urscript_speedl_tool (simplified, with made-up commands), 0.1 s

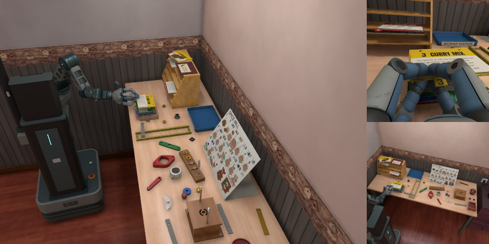R -301 1093 1682, 99 14 7, -4 65 -76, 6, tips 0 -12 157, 12 0 157, 0 13 157, -12 0 157. Base. Camera 1184, 1 61 79, 100 -1 0

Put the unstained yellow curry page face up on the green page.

speedl(in_tool([-0.004, 0.007, -0.001, 0.00, 0.00, 0.00]), a=5)
rq_move(255)
set_thumb([0.000, 0.000, 0.000])
set_index([0.000, 0.000, 0.000])
set_middle([0.000, 0.000, 0.000])
set_ring([0.000, 0.000, 0.000])
set_base([0.000, 0.000, 0.00])
